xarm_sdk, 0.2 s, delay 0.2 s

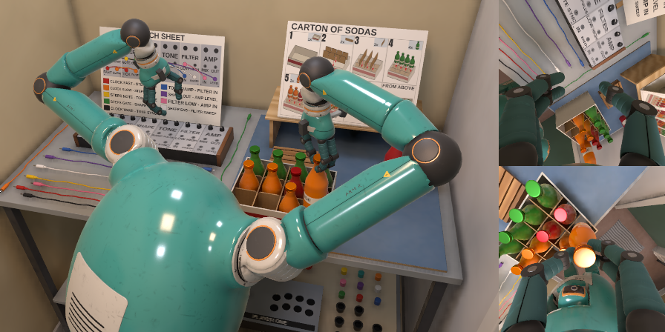R 363 -121 274, 7 -5 -100, -26 -96 3, 13, tips 0 -15 144, 12 16 146, -12 15 146. L 293 352 278, 28 -2 -96, 96 -4 28, 49, tips 0 34 145, 12 -32 147, -12 -33 146. Base. Camera -357 -602 955, 55 54 -63, 69 -72 -2
right.set_servo_cartesian([363.3, -121.2, 273.8, 178.3, -4.7, -15.0])
right.set_gripper_position(86)
right.move_thumb(0.0, -14.6, 144.3)
right.move_index(11.5, 15.8, 146.1)
right.move_middle(-11.5, 14.7, 145.9)
left.set_servo_cartesian([292.6, 352.4, 277.6, 163.6, 0.4, 87.5])
left.set_gripper_position(333)
left.move_thumb(0.0, 33.8, 145.4)
left.move_index(11.5, -32.4, 146.6)
left.move_middle(-11.5, -32.9, 146.4)
base.move(0.0, 0.0, 0.0)

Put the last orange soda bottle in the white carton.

right.set_servo_cartesian([363.5, -121.1, 245.4, 178.3, -4.8, -15.1])
right.set_gripper_position(0)
right.move_thumb(0.0, 9.4, 132.3)
right.move_index(11.5, -5.3, 136.8)
right.move_middle(-11.5, -4.4, 137.8)
left.set_servo_cartesian([292.4, 352.6, 277.6, 163.6, 0.4, 87.5])
left.set_gripper_position(335)
left.move_thumb(0.0, 33.9, 145.4)
left.move_index(11.5, -32.5, 146.3)
left.move_middle(-11.5, -33.0, 146.3)
